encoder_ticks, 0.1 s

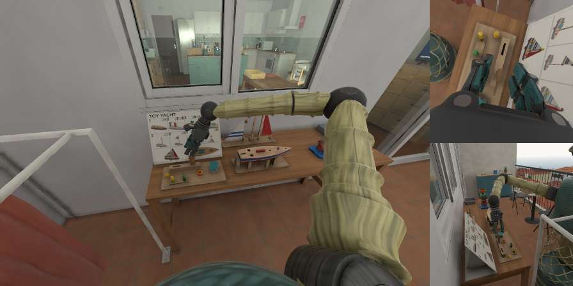R joints 116 56 62 114 114 53 -27, 704 -172 144, 13 46 -88, 96 -26 0, 44. Torso joints 523. Camera 129 -38 618, 72 -35 -60, -43 -90 0
3372,2686,2757,3342,3343,2655,1742,44,523

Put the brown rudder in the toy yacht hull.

3370,2687,2754,3343,3340,2648,1741,44,523
